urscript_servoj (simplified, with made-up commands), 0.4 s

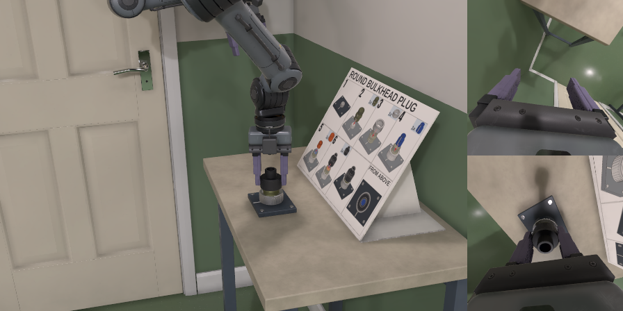R joints 10 43 -56 80 -42 -39 -150, 292 -299 68, 0 0 -100, 88 -48 0, 49. L joints 7 -7 -5 94 49 -93 48, 485 202 277, 16 -15 -98, -99 -5 -16, 94. Torso joints 786. Base. Camera -233 -1335 584, 36 86 -37, 91 -40 -4
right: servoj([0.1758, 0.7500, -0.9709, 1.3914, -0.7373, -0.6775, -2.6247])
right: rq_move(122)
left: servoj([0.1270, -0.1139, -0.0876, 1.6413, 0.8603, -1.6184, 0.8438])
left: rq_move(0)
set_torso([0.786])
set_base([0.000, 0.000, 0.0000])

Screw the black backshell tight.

right: servoj([0.0207, 0.6668, -0.6956, 1.3865, -0.7543, -0.7790, -1.9934])
right: rq_move(158)
set_base([0.000, 0.000, -0.0002])
